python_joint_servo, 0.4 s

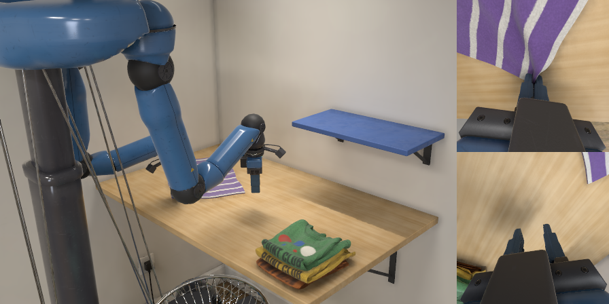R joints -8 9 106 4 -108 -125, 499 -142 105, 11 9 -99, 70 70 14, 37. L joints -20 -10 114 -8 -102 -1, 367 142 30, 7 12 -99, -33 -93 -14, 6. Torso joints 672. Base. Camera -617 -1297 815, 62 71 -34, 75 -67 -4
right.servo_j([-0.134, 0.163, 1.850, 0.078, -1.891, -2.187])
right.gripper.move(0.037)
left.servo_j([-0.353, -0.177, 1.987, -0.140, -1.785, -0.018])
left.gripper.move(0.006)
torso.move(0.672)
base.move(0.000, 0.000, 0.000)

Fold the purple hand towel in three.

right.servo_j([-0.134, 0.163, 1.849, 0.078, -1.891, -2.187])
left.servo_j([-0.379, -0.193, 2.002, -0.143, -1.793, -0.005])
left.gripper.move(0.007)
